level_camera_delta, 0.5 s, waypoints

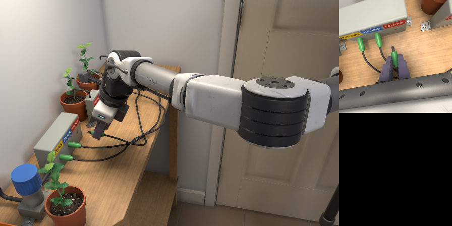R -185 558 656, -39 92 7, 21 1 98, 13. Camera 626, 0 60 80, 100 0 0

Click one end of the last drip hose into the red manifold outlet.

R485521517500500500488
